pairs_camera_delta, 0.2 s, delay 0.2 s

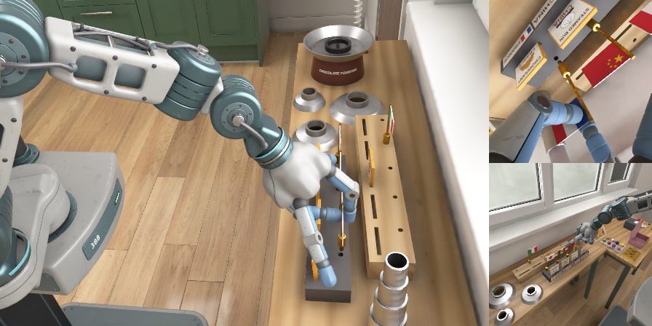R 145 88 775, 61 63 48, 78 -38 -50, 0, tips 0 7 147, 124 0 137, 0 20 158, -126 0 136. Camera 729, -10 -76 -65

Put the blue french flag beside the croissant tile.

position x=+0 y=+2 z=+1 thumb thumb_x=+0 thumb_y=+2 thumb_z=-1 index index_x=+2 index_y=+0 index_z=-2 middle middle_x=+0 middle_y=-7 middle_z=-3 ring ring_x=+0 ring_y=+0 ring_z=+0
